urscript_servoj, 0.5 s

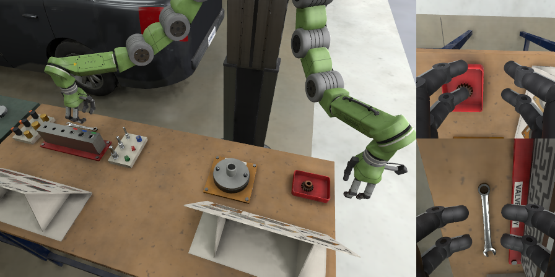R joints 54 38 14 45 140 118 89, 419 -653 86, 0 -1 -100, 100 -4 0, 32, tips 18 -24 131, 18 24 131, -18 24 131, -18 -23 131. L joints 27 21 29 63 60 -148 -148, 534 431 147, 0 0 -100, 100 -1 0, 40, tips 18 28 147, 18 -28 147, -18 -28 147, -18 28 147. Torso joints 844. Base. Camera 1052 140 885, -61 -21 -76, -28 96 -4
servoj([0.9346, 0.6591, 0.2418, 0.7777, 2.4517, 2.0533, 1.5519]) # right
rq_move(190) # right
set_thumb([0.018, -0.024, 0.131]) # right
set_index([0.018, 0.024, 0.131]) # right
set_middle([-0.018, 0.024, 0.131]) # right
set_ring([-0.018, -0.023, 0.131]) # right
servoj([0.4768, 0.3721, 0.5055, 1.0911, 1.0516, -2.5833, -2.5753]) # left
rq_move(174) # left
set_thumb([0.018, 0.028, 0.147]) # left
set_index([0.018, -0.028, 0.147]) # left
set_middle([-0.018, -0.028, 0.147]) # left
set_ring([-0.018, 0.028, 0.147]) # left
set_torso([0.844])
set_base([0.000, 0.000, 0.0000])

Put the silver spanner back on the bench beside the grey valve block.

servoj([0.9341, 0.6550, 0.2530, 0.7795, 2.4388, 2.0758, 1.5396]) # right
set_index([0.018, 0.024, 0.130]) # right
set_base([0.000, 0.000, 0.0004])
